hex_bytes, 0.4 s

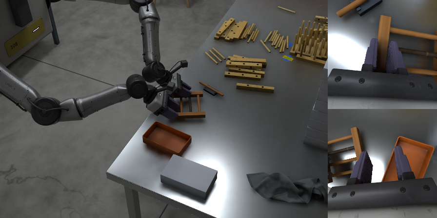R -2 1152 1172, 74 67 -7, -8 -2 -100, 42. L 55 1236 1370, 77 64 1, 1 0 -100, 19. Base. Camera 1276, -2 70 72, 100 3 0

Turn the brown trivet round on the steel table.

7CE5289E77C187486F8D278B7F38687087FE8E3FF6800800800
